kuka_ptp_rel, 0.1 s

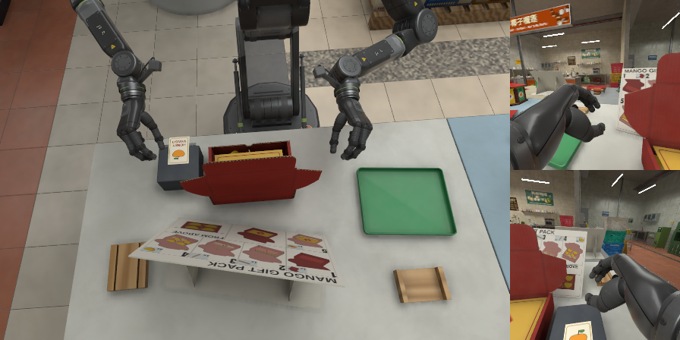R joints 43 80 -60 112 -1 -25 122, 535 -356 178, 58 42 -70, 81 -42 41, 30, tips 15 24 124, 24 69 126, 6 69 125, -10 41 66, -21 39 60. L joints 38 37 -58 111 -27 -59 113, 569 118 163, 72 -38 -58, -69 -46 -56, 30, tips 15 -24 124, 23 -70 125, 7 -69 125, -10 -40 66, -22 -39 59. Torso joints 311. Base. Camera 925 -102 894, -40 0 -92, 7 100 -3

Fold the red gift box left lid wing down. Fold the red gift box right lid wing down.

R: PTP_REL {A1 0.19, A2 -2.68, A3 0.97, A4 -3.25, A5 1.70, A6 1.58, A7 2.07}
R: GRIP(30.1)
L: PTP_REL {A1 -0.16, A2 -0.94, A3 1.65, A4 -1.70, A5 1.75, A6 1.94, A7 3.39}
L: GRIP(29.7)
